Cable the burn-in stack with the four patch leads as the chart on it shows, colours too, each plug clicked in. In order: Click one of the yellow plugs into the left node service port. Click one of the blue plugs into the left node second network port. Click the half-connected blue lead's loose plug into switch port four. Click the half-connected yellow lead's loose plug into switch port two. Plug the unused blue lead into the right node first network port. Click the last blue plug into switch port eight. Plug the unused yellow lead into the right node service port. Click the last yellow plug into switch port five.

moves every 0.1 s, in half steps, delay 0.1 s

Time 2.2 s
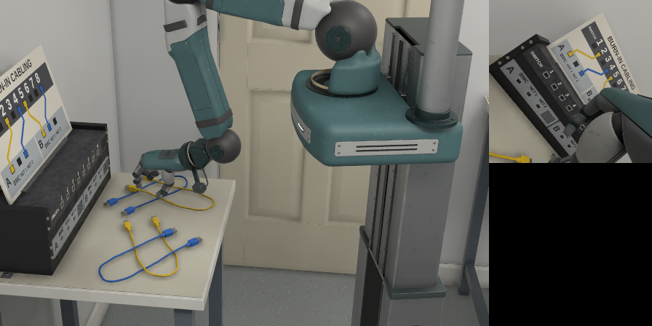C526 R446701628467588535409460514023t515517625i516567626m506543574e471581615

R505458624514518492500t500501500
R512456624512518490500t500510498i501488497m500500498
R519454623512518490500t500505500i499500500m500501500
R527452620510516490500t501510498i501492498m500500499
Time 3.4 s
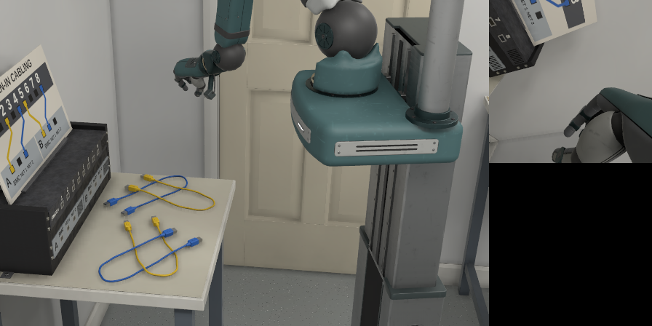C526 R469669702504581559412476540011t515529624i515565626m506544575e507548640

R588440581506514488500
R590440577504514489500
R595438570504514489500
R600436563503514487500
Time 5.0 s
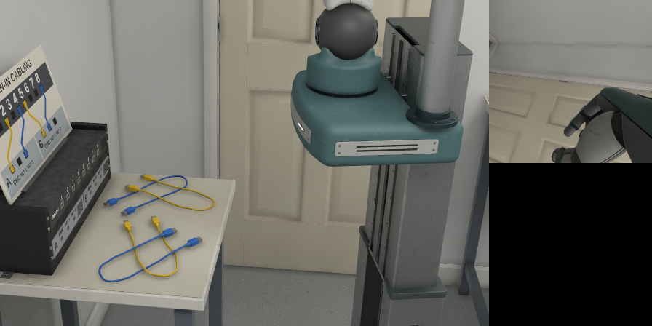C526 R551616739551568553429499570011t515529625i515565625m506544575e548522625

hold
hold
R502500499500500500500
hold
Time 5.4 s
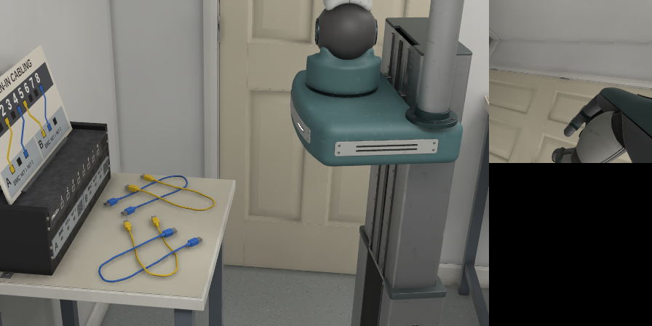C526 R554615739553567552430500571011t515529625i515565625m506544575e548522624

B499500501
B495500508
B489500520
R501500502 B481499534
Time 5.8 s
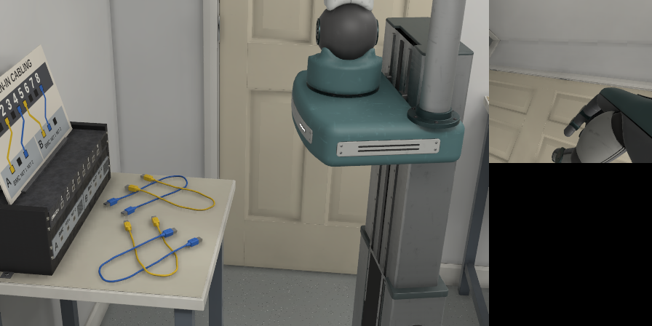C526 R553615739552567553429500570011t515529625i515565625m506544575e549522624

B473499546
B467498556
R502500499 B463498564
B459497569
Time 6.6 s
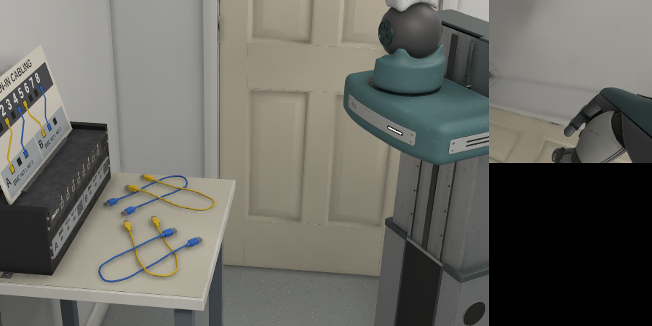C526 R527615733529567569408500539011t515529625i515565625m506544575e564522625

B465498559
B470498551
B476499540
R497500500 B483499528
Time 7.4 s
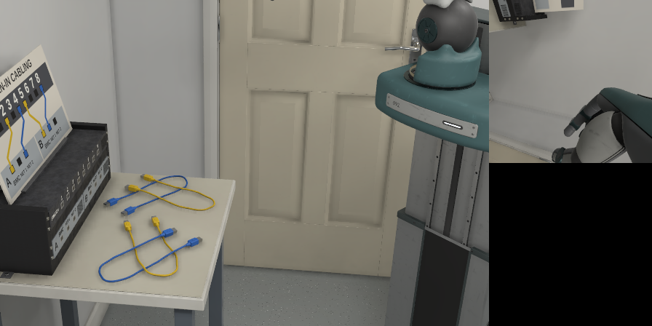C526 R514615726513567573402500518011t515529625i515565625m506544575e575522628

R496498495 B522500545
R496498495 B527501558
R496500495 B531502568
B534502573
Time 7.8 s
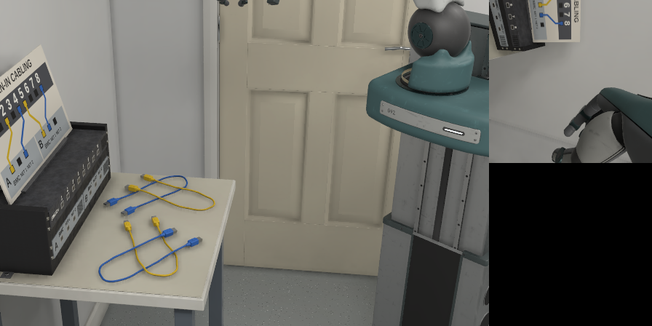C526 R494615708505567574400500507011t515529625i515565625m506544575e566522618

B535502573
B534502573
B532502568
B529502561
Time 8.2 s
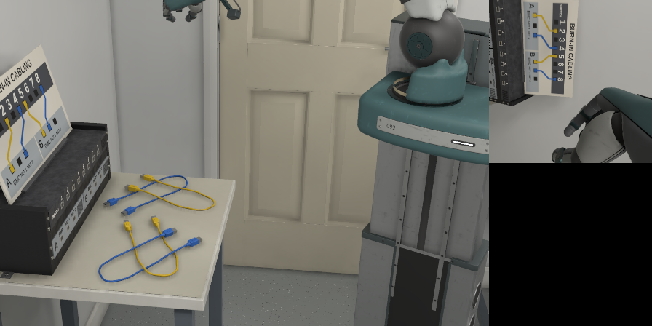C526 R461615665487567573402500483011t515529625i515565625m506544575e554522598

B524502550
B517501536
R501500504 B510501519
R502500506
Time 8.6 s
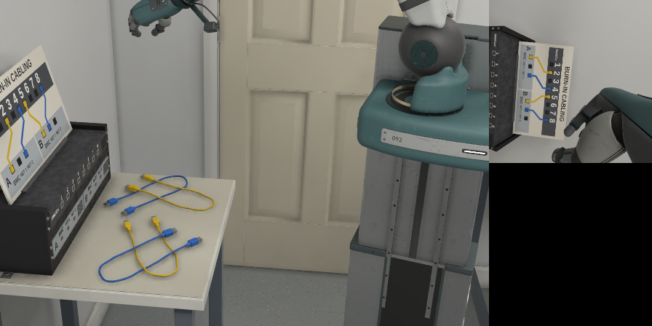C526 R448615639478567571405500470011t515529625i515565625m506544575e548522582

R502500506
hold
hold
hold
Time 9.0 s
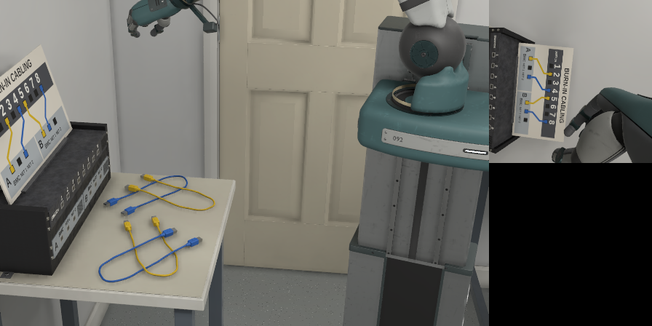C526 R447615638477567571405500469011t515529625i515565625m506544575e548522581

B500500500
R501506502
R501514502e500514500
R500520500e502524499
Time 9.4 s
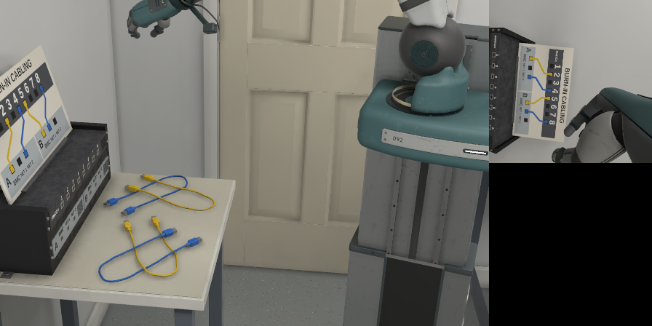C526 R447616638477567571405500470011t515529625i515565625m506544575e547522581

R500526500e502530499
R500532500e500534500
R500540500e500540500
R500546500e498544501
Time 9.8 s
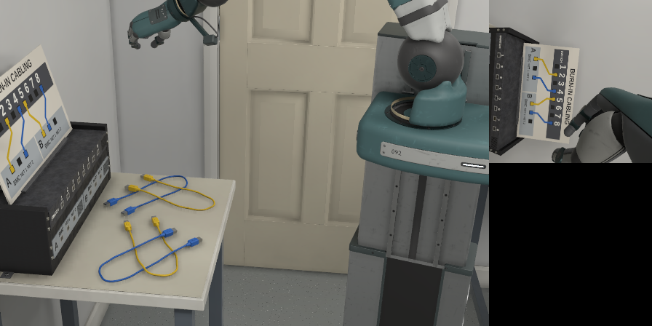C526 R447622638477567571405500470011t515529625i515565625m506544575e548528581

R500552500e494546502
R500550500e497544503
R500544500e498542501
R500542500e500540500
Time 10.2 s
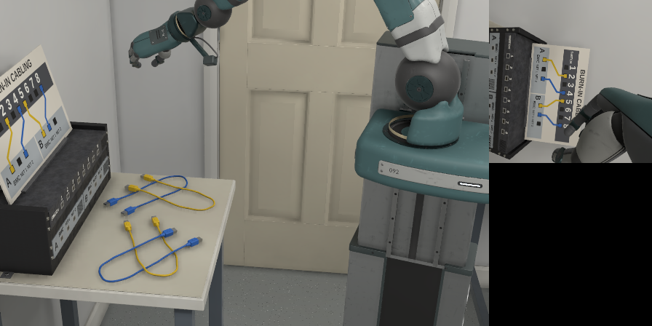C526 R447633638477567571405500470011t515529625i515565625m506544575e547538581

R502538499e502540499
R500538500e502540499
R500540500e500540500
R500540500e500540500
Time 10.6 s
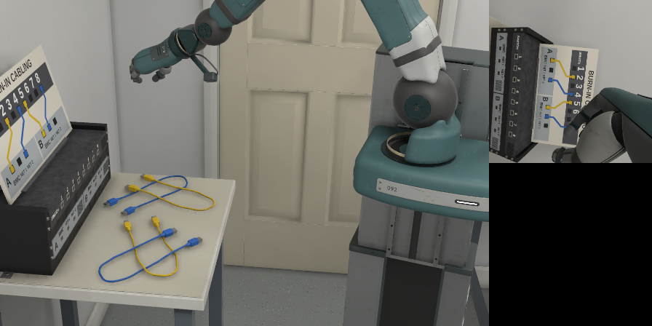C526 R447641638477567571405500469011t515529625i515565625m506544575e547547581

R500540500e500540500
R500538500e500540500
R500538500e500540500
R500538500e502540499
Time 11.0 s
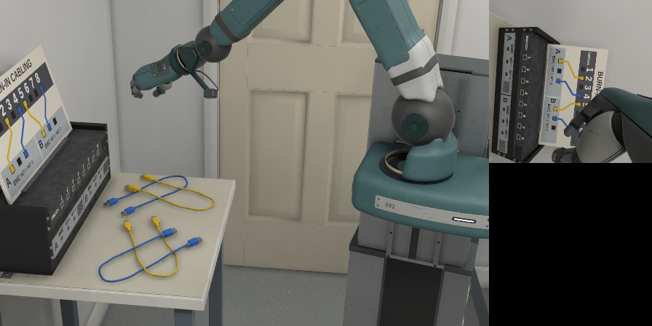C526 R447650638477567571405500469011t515529625i515565625m506544575e547556581

R500542500e500542500
R500542500e500542500
R500542500e500542500
R500540500e500542500
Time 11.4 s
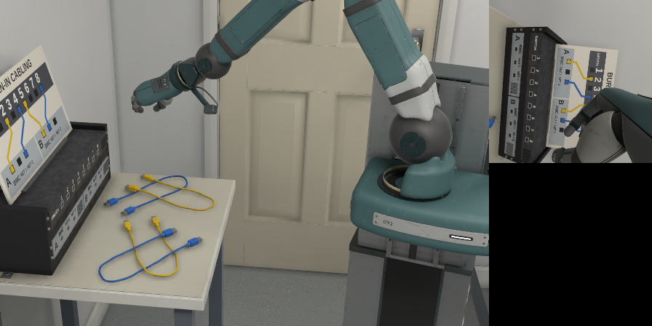C526 R447659638477567571405500469011t515529625i515565625m506544575e547565581

R500538500e502540499
R500540500e500540500
R500540500e500540500
R500542500e500540500
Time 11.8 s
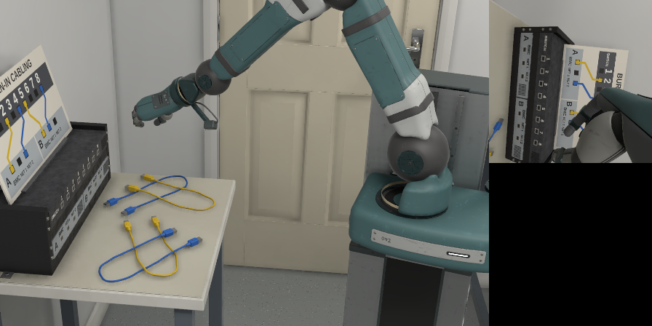C526 R447669638477567571405500469011t515529625i515565625m506544575e547574581

R500542500e500542500
R502542499e500542500
R502540499e500540500
R500538500e500538500
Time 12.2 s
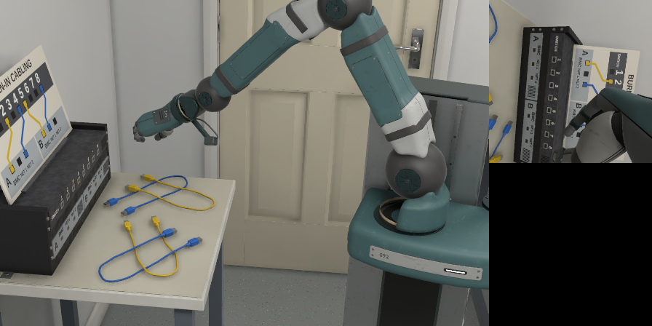C526 R447678638477567571405500469011t515529625i515565625m506544575e547583581

R500538500e500540500
R500538500e500540500
R500540500e500540500
R500540500e500540500
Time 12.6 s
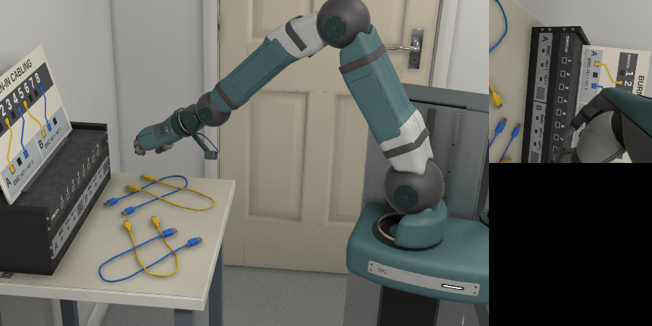C526 R447687638477567571405500469011t515529625i515565625m506544575e547592581

R500540500e500540500
R500538500e500540500
R500536500e502540499
R500530500e506538498
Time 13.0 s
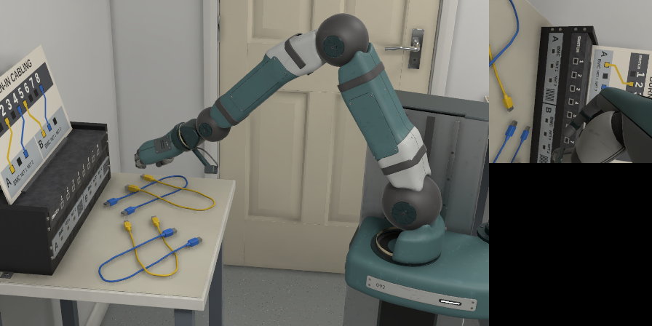C526 R447695638477567571405500469011t515529625i515565625m506544575e547601581

R500522500e506530498
R500514500e502518499
R500508500
hold
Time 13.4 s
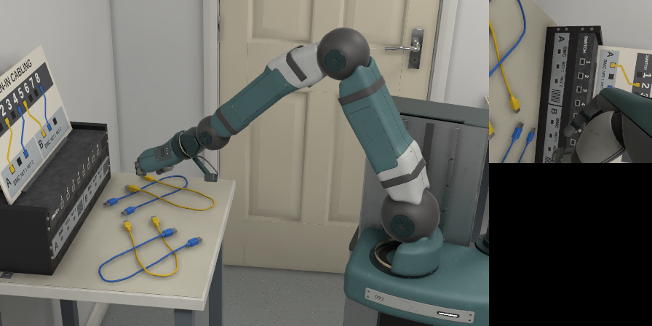C526 R447700638477567571405500469011t515529625i515565625m506544575e548607581

hold
hold
R477532488500496500500
R456564477501492502500
R445580473503490500500
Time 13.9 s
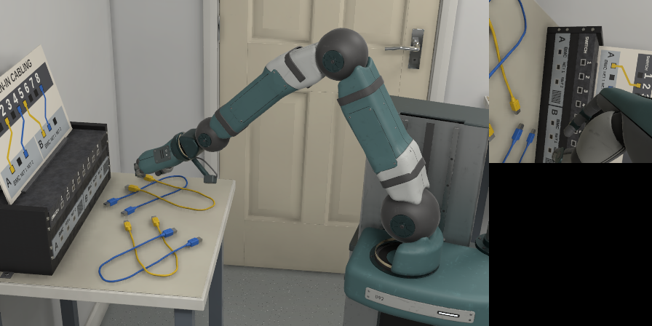C526 R446702637476567571405500468011t515529625i515565625m506544575e545608582

R450576473503490500500
R463572476
R473568483500496500500
R485560491
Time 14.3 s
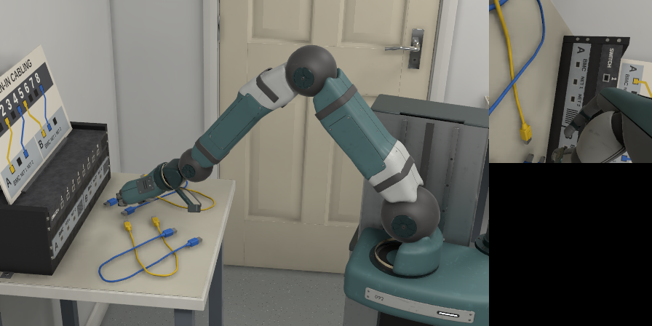C526 R435719632472566570407500463011t515529625i515565625m506544575e532618585

R496550495
R500526497
R500508497
hold
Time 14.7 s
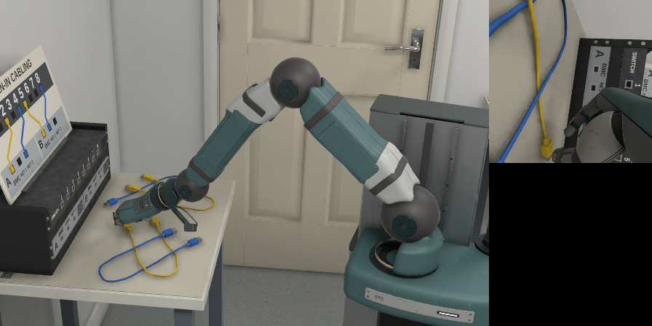C526 R433729631471566570408500462011t515529625i515565625m506544575e526624586

hold
R492512519494506499500
R485524535490510498500
R488530530492508496500
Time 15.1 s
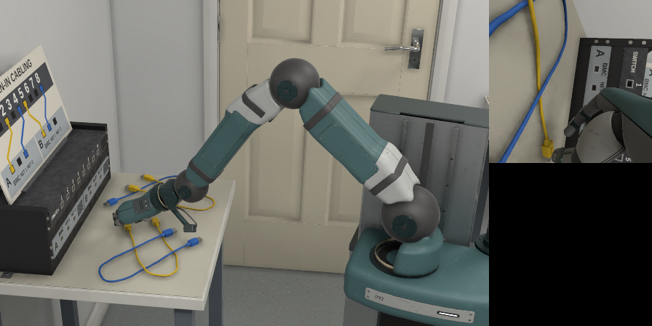C526 R433730632472567569407500463011t515529625i515565625m506544575e526625587

R494526515
R499514506
R500504503
hold
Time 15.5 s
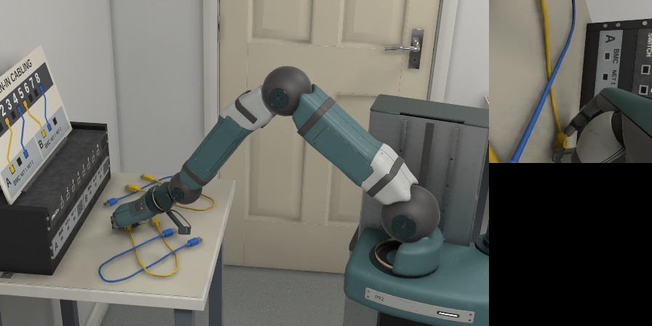C526 R431736636476570567406500467011t515529625i515565625m506544575e523629590

hold
Rt500506500i500495500
hold
Rt500506500i500495500
Rt500505500i501494500
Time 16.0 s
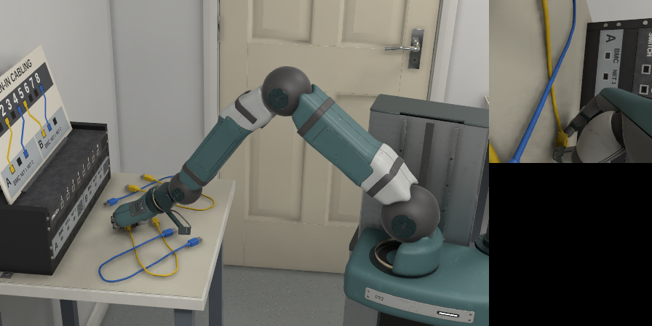C526 R431736637476570568406500467006t515532625i515562626m506544575e523629590

Rt500502499i500498499
Rt501506498i501494498m500500498
Rt501509497i501491497m500500497
Rt501511497i502490497
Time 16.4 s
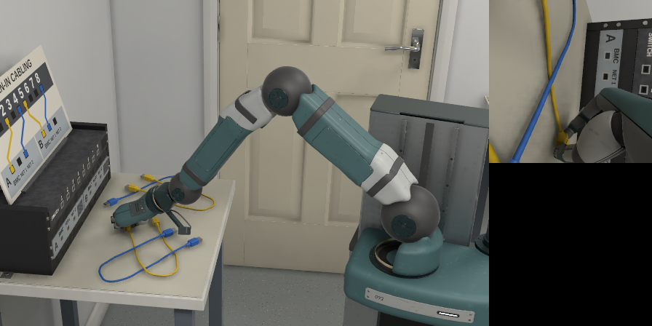C526 R431736636476570568406500467004t515533625i516560625m506544574e523629590

Rt501511497i502490497m500500497
Ri502490497m500500497
Rm500500497
R500500500m500500497
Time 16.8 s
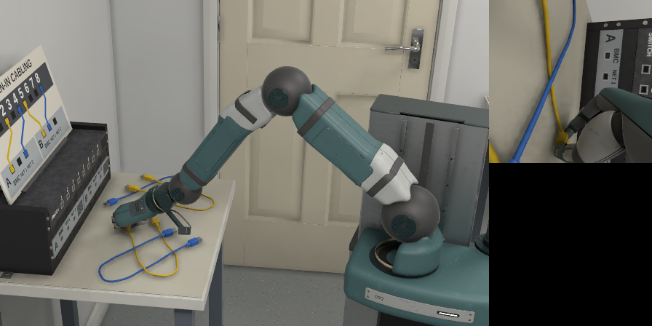C526 R431736637476570568406500467003t515535624i516560626m506544570e523629590

hold
Rm500500497
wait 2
Rt502516494i502484494m500500497
R500498500t502521492i503479491
R500494500t502522492
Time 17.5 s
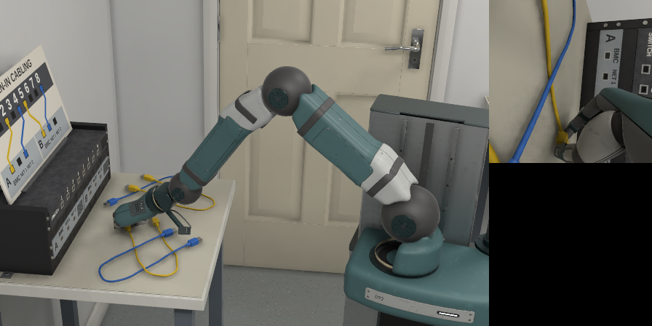C526 R431736637476570568406500467002t515535624i516559626m506544566e523629590

R500490500i504478491m500501498
R500482500
R500470500
R499448496
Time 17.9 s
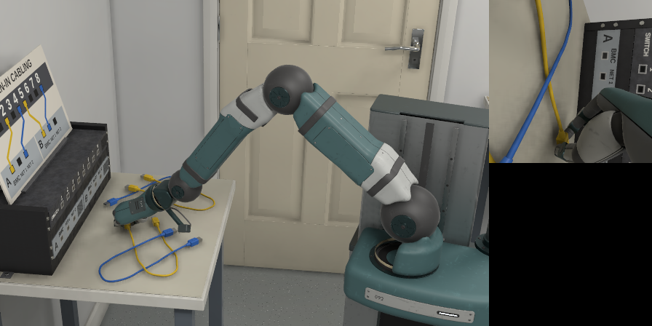C526 R431733637476570568406500467002t515535624i516559625m507545563e524628590

R497430490500498500500
R493430475500496500500
R490442462500494500500
R488458456500492500500
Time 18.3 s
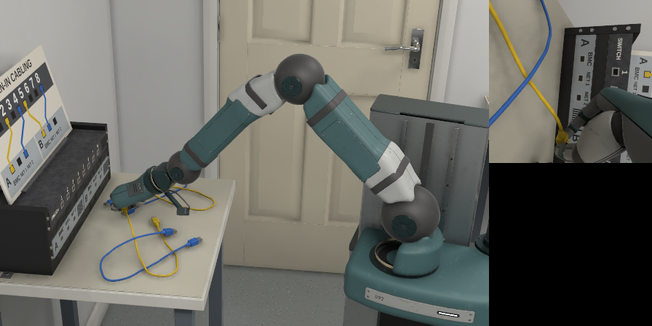C526 R430720634475570567406500465002t515535624i516559625m507545563e529621586

R489468460500492500500
R494482477
hold
R499500498
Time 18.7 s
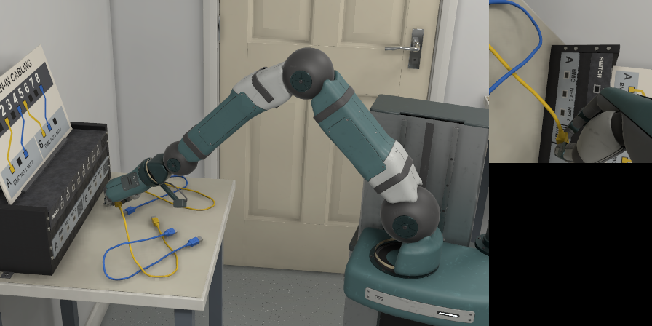C526 R428713626472569566408500461002t515535624i516559625m507545563e532617582

hold
hold
hold
hold
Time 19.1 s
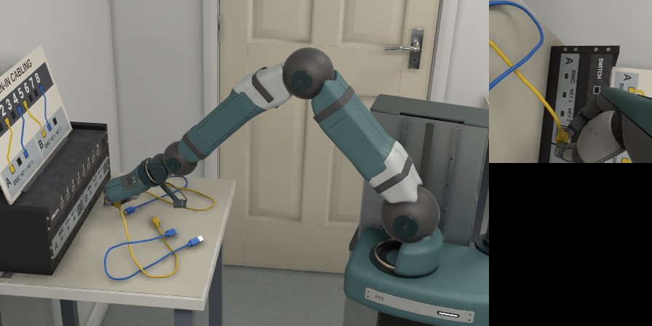C526 R428713626471570566408500460002t515535624i516559625m507545563e532617582

hold
hold
hold
hold
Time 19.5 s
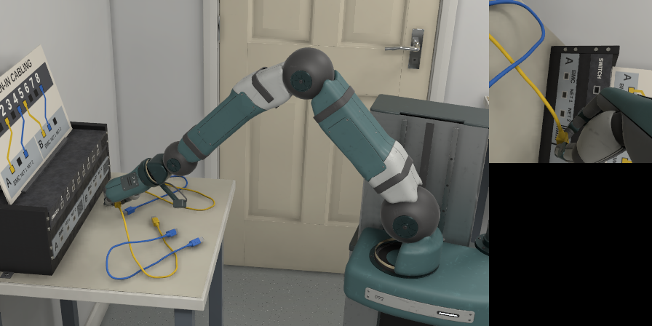C526 R428713626471570566408500460002t515535624i516559625m507545563e532617582

hold
hold
hold
hold
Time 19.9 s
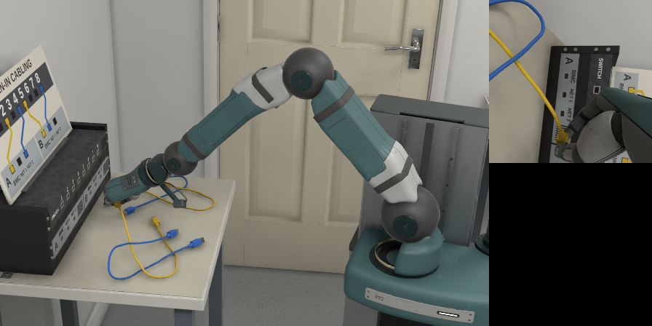C526 R428713626471570566408500460002t515535624i516559625m507545563e532617582

hold
Rt504522492
hold
hold
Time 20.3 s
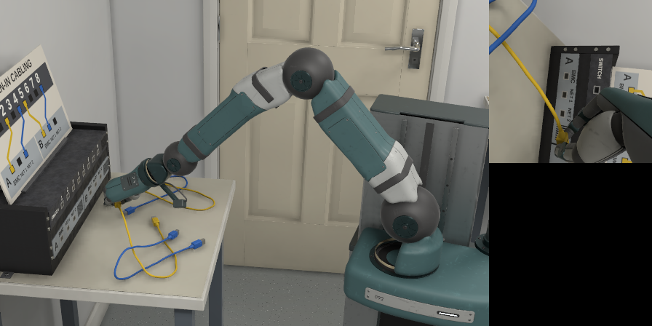C526 R428713626471570566408500460002t515535624i516559625m507545563e532617582

hold
hold
B497500502
B492500507
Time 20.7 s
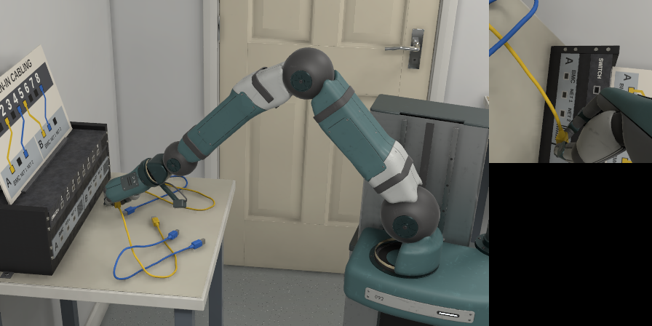C526 R428713626471570566408500460002t516535624i516559625m507545563e532617582

B485500513
B479500518
B473499522
R499500498t502521492 B467499528
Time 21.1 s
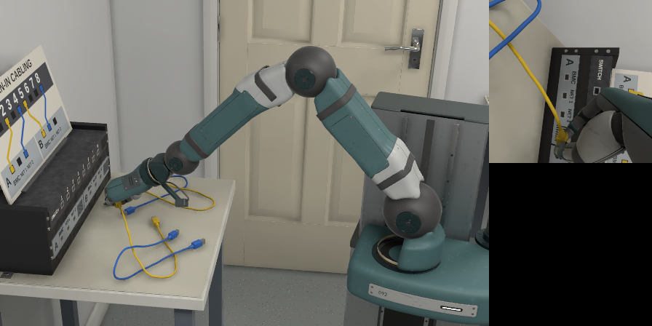C526 R428713626470570565409500458002t516535624i516559625m507545563e534617586

B461499531
B455499535
B451498540
B446498544
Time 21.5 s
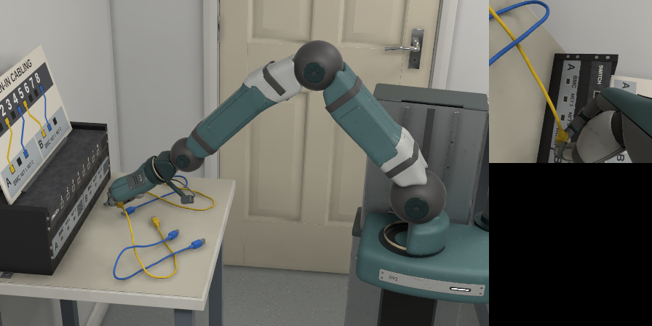C526 R430713626463570562414500449002t516535624i516559625m507545563e538617596

B442498546
R500500500 B439497549
B436497553
B433497554
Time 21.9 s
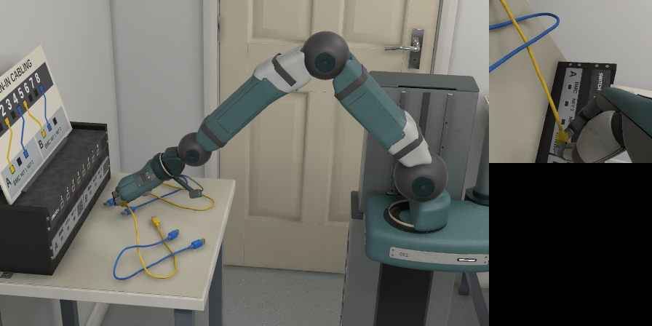C526 R431713627456570557421500439002t516535624i516559625m507545563e543617612

B430496555
B428496558
B428496557
B427496558
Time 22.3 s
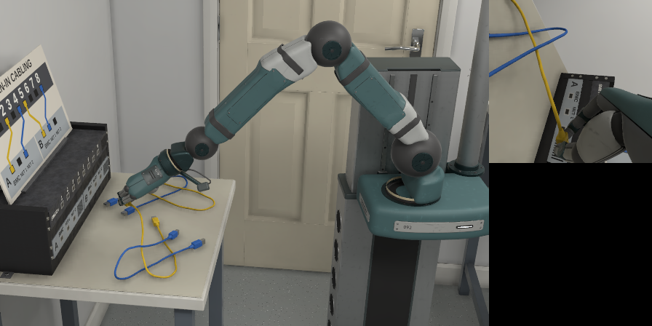C526 R434713628446570547434500425002t516535624i516559625m507545563e546617633

B428496558
B428496557
B429496556
B432496554
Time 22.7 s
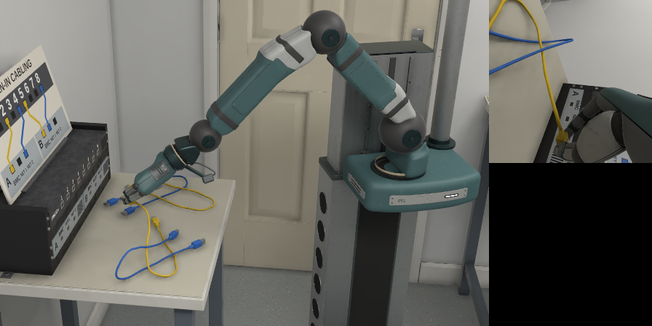C526 R435713630439570538447500415002t516535624i516559625m507545563e545617655

B434496552
B437496549
B441497546
B444497543
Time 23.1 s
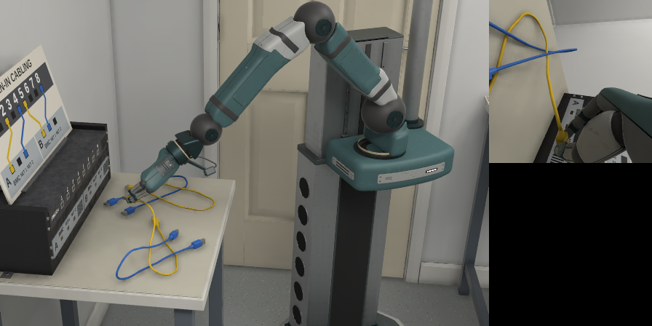C526 R437713632433570526463500407002t516535624i516559625m507545563e541617675

B448497541
B453497537
B459498531
B464498526
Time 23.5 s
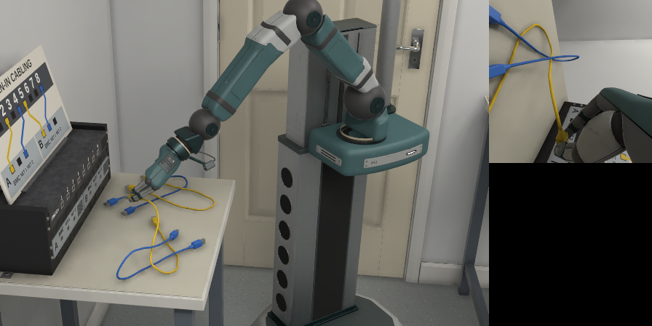C526 R438713634430570517476500403002t516535624i516559625m507545563e536617690

R500500500 B470499523
B475499517
R500500500 B481499512
B488499508
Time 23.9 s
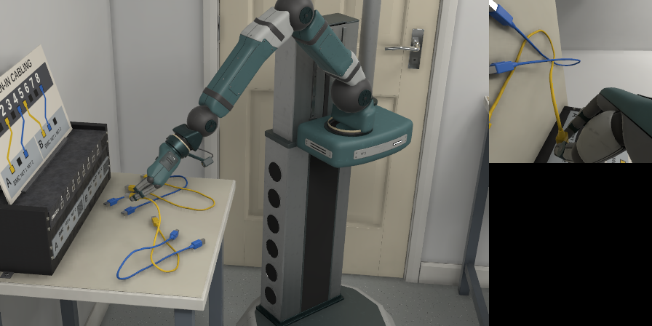C526 R438713635429570512483500401002t516535624i516559625m507545563e531617699

hold
hold
hold
hold
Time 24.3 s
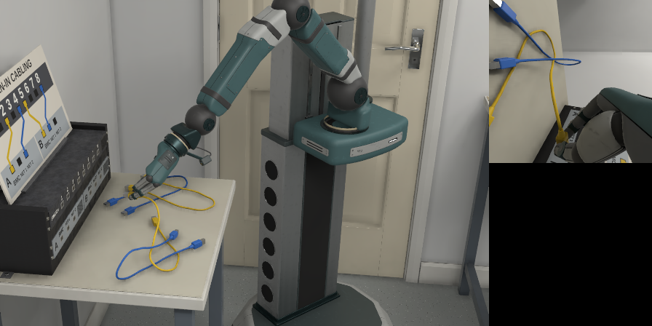C526 R437713637429570511484500401002t516535624i516559625m507545563e530617701

hold
hold
hold
hold
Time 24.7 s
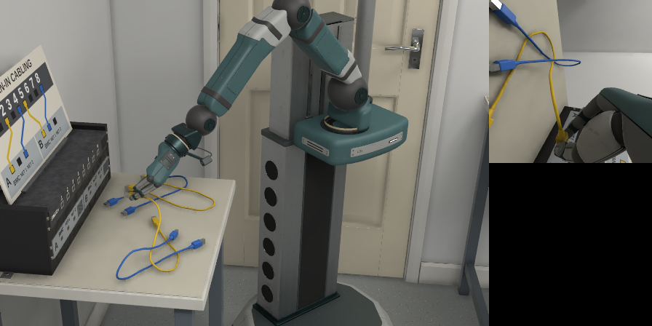C526 R438713636429570511485500401002t516535624i516559625m507545563e530617701

R476510463500498500500
R451522426497496500500
R441530411497496500500
R444528411497496500500
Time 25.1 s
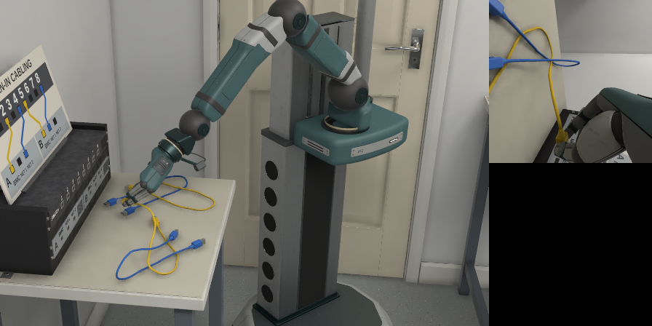C526 R432715628429570510486499401002t516535624i516559625m507545563e526623696

R448524413496496501500t501521492
R447526415
R446524430
R448518452498500501500
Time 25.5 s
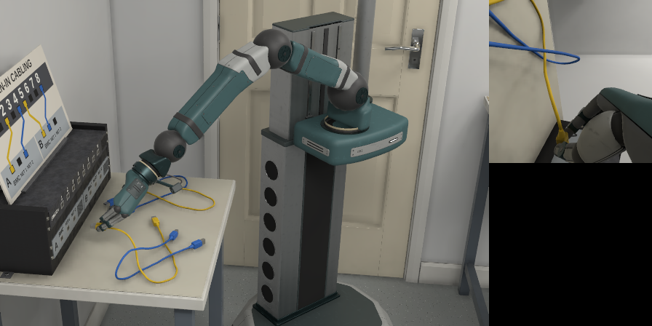C526 R420721610429570507488497401002t515536624i516559625m507545563e517641686

R454510475498502501500
R462506492498502501500
R479502499498502501500
hold
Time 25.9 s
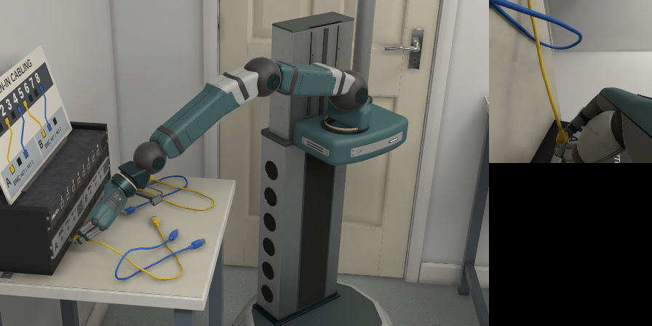C526 R410724603429570507487497401002t515536624i516559625m507545563e512656682

hold
hold
R497500500
R494502499
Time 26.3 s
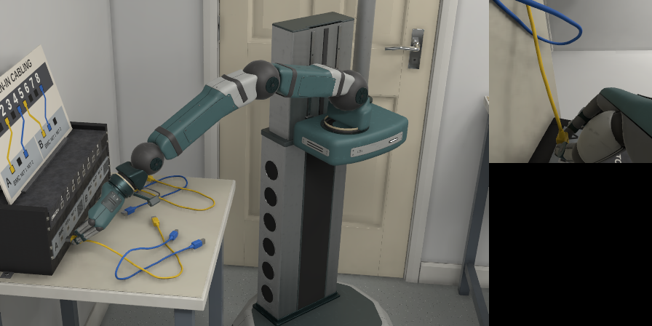C526 R409724603429570507487496401002t515536624i516559625m507545563e511657682

R491502502497502500500
R491500502
R493498501500500500500
R493498501
